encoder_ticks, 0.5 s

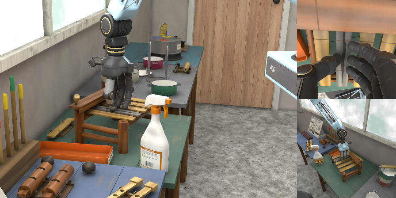R joints 12 48 -24 105 33 34 64, 623 -326 132, -1 0 -100, -50 -86 0, 9, tips 0 -21 175, 30 10 178, 0 11 176, -30 10 178. Torso joints 469. Camera 699 1229 654, -12 -94 -31, -99 11 3
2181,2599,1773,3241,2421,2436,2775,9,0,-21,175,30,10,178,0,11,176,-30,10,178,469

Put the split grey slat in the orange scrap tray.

2180,2589,1776,3262,2424,2424,2769,0,0,-3,168,30,1,173,0,6,174,-30,-1,174,469
